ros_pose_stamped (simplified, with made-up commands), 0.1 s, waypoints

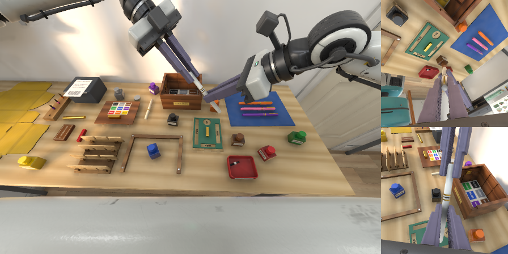R 441 -59 180, 30 64 -71, 90 -43 0, 12. L 468 -4 232, -30 -63 -71, 73 -63 25, 13. Base. Head 0 56. Camera 141 0 453, 56 0 -83, 0 -100 0
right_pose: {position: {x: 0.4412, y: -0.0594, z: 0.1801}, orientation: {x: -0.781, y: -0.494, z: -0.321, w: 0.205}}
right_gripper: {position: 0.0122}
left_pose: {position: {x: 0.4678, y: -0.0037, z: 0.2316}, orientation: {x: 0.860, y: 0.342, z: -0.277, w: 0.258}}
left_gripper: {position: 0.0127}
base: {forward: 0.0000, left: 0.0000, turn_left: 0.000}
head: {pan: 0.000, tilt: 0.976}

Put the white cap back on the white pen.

right_pose: {position: {x: 0.4414, y: -0.0584, z: 0.1811}, orientation: {x: -0.778, y: -0.497, z: -0.324, w: 0.206}}
right_gripper: {position: 0.0002}
left_pose: {position: {x: 0.4670, y: -0.0046, z: 0.2306}, orientation: {x: 0.915, y: 0.123, z: -0.210, w: 0.321}}
left_gripper: {position: 0.0000}
head: {pan: -0.002, tilt: 0.976}
